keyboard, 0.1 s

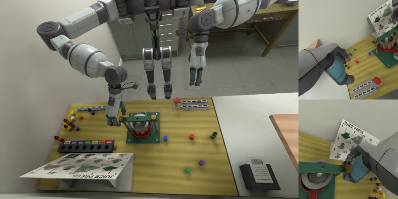R -248 665 339, -2 100 1, -44 0 -90, 44, tips 22 26 153, 34 93 155, 9 90 154. L 162 548 493, 0 100 -1, 3 1 100, 59, tips 21 -18 153, 34 -98 155, 9 -98 155. Base. Camera 899, -10 82 56, 99 13 0

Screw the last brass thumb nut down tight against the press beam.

R> d1 q10 x2 index 0 -1 -1
